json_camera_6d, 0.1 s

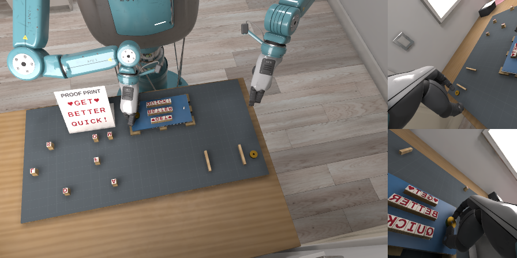R -200 -44 948, -4 43 90, -15 89 -43, 10, tips 16 29 106, 18 64 108, 6 45 63. L 174 -100 824, -5 43 90, 21 -88 43, 22, tips 15 -21 124, 15 -73 125, 6 -43 74. Base. Camera 876, 5 -43 -90
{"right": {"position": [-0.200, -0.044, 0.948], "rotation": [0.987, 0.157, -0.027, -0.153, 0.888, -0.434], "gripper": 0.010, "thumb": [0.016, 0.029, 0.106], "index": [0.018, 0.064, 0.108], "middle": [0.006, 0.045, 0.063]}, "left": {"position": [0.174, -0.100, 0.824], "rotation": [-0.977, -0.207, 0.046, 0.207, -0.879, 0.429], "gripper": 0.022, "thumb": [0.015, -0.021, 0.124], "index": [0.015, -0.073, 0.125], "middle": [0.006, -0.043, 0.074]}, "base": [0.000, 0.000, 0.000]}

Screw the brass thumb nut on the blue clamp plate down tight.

{"right": {"position": [-0.200, -0.042, 0.951], "rotation": [0.986, 0.165, -0.022, -0.158, 0.886, -0.435], "gripper": 0.000, "thumb": [0.019, 0.042, 0.100], "index": [0.020, 0.051, 0.101], "middle": [0.006, 0.045, 0.063]}, "left": {"position": [0.174, -0.100, 0.824], "rotation": [-0.977, -0.208, 0.046, 0.207, -0.880, 0.428], "gripper": 0.022, "thumb": [0.015, -0.021, 0.124], "index": [0.014, -0.072, 0.125], "middle": [0.006, -0.043, 0.074]}, "base": [0.000, 0.000, 0.000]}
